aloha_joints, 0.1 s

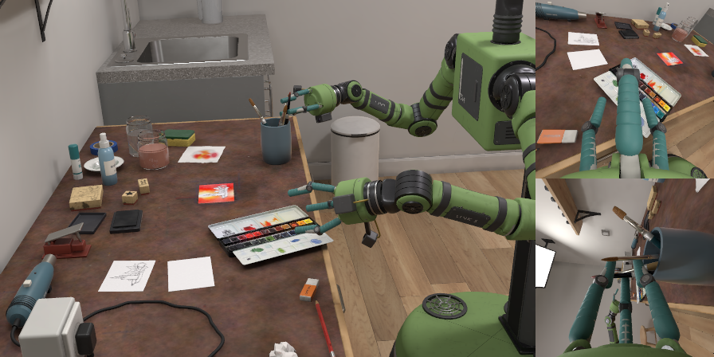R joints 10 34 -5 120 -116 32 31, 566 -171 151, 82 57 1, 37 -52 -78, 30. L joints 4 57 11 100 91 -43 9, 574 384 115, 85 -42 -32, -14 -77 62, 71. Torso joints 571. Camera 654 1525 683, -1 -92 -40, -100 3 -4
[0.070, 1.000, 0.188, 1.753, 1.593, -0.756, 0.151, 0.70, 0.167, 0.596, -0.079, 2.086, -2.027, 0.560, 0.545, 0.30, 0.571]

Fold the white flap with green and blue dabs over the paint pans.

[0.095, 1.008, 0.161, 1.739, 1.585, -0.766, 0.086, 0.67, 0.130, 0.625, -0.050, 2.120, -2.007, 0.554, 0.555, 0.30, 0.571]
